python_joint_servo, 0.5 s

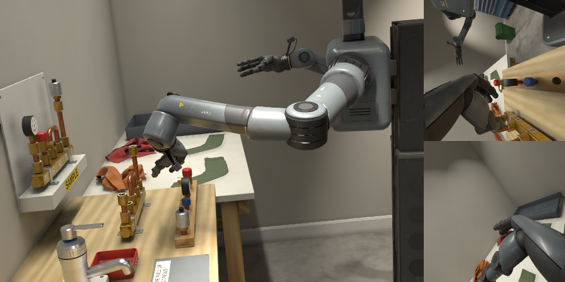R joints -42 42 51 134 -99 32 -113, 432 -387 324, 77 60 -21, 62 -79 5, 96, tips 17 -13 122, 29 106 123, 6 107 125, -18 107 121. L joints 26 76 -19 96 128 -67 -120, 584 295 147, 61 -33 -72, 45 89 -3, 43, tips 17 -17 124, 26 -76 125, 6 -77 125, -15 -77 121. Torso joints 662. Base. Camera 111 1616 579, 23 -94 -25, -97 -21 -10
right.servo_j([-0.729, 0.727, 0.886, 2.332, -1.722, 0.552, -1.965])
right.gripper.move(0.096)
right.move_thumb(0.017, -0.013, 0.122)
right.move_index(0.029, 0.106, 0.123)
right.move_middle(0.006, 0.107, 0.125)
right.move_ring(-0.018, 0.107, 0.121)
left.servo_j([0.460, 1.319, -0.337, 1.682, 2.227, -1.174, -2.092])
left.gripper.move(0.043)
left.move_thumb(0.017, -0.017, 0.124)
left.move_index(0.026, -0.076, 0.125)
left.move_middle(0.006, -0.077, 0.125)
left.move_ring(-0.015, -0.077, 0.121)
torso.move(0.662)
base.move(0.000, 0.000, 0.000)

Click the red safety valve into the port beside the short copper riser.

right.servo_j([-0.730, 0.725, 0.884, 2.332, -1.722, 0.551, -1.967])
left.servo_j([0.660, 1.078, -0.491, 1.632, 2.171, -1.474, -2.300])
left.gripper.move(0.044)
left.move_index(0.027, -0.077, 0.125)
